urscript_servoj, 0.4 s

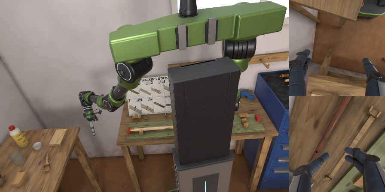R joints 18 5 78 34 -57 124, 536 -309 90, 1 1 -100, -89 -45 -2, 38, tips 0 -28 146, 12 27 146, -12 27 146. L joints 41 34 46 -27 -110 -43, 442 594 144, 0 0 -100, -100 0 0, 126, tips 0 75 145, 12 -74 147, -12 -74 147. Torso joints 816. Base. Camera -699 213 1171, 80 -1 -60, -12 -98 -15
servoj([0.3089, 0.0921, 1.3693, 0.5872, -0.9981, 2.1571]) # right
rq_move(177) # right
set_thumb([0.000, -0.028, 0.146]) # right
set_index([0.012, 0.027, 0.146]) # right
set_middle([-0.012, 0.027, 0.146]) # right
servoj([0.7136, 0.5865, 0.8069, -0.4632, -1.9215, -0.7560]) # left
rq_move(0) # left
set_thumb([0.000, 0.075, 0.145]) # left
set_index([0.012, -0.074, 0.147]) # left
set_middle([-0.012, -0.074, 0.147]) # left
set_torso([0.816])
set_base([0.000, 0.000, 0.0000])

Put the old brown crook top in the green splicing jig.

servoj([0.3598, 0.1673, 1.2337, 0.4284, -0.7980, 2.4532]) # right
rq_move(176) # right
set_thumb([0.000, -0.029, 0.145]) # right
set_index([0.012, 0.028, 0.146]) # right
set_middle([-0.012, 0.028, 0.146]) # right
set_base([0.000, 0.000, 0.0004])
